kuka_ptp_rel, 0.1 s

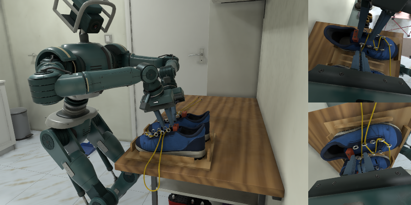R joints 86 51 -84 103 -88 70 130, 503 -166 132, 20 34 -92, -96 -14 -26, 24. L joints 84 17 -90 93 -107 52 -5, 502 -104 122, 30 -55 -78, -95 -14 -26, 4. Torso joints 305. Base. Camera 795 -931 435, -39 88 -27, 92 40 -3

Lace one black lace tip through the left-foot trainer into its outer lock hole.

R: PTP_REL {A1 -0.33, A2 0.16, A3 0.24, A4 -0.04, A5 0.24, A6 -0.63, A7 -0.77}
R: GRIP(10.2)
L: PTP_REL {A1 -0.74, A2 0.03, A3 -0.20, A4 -0.08, A5 -0.85, A6 -0.88, A7 0.13}
L: GRIP(0.4)
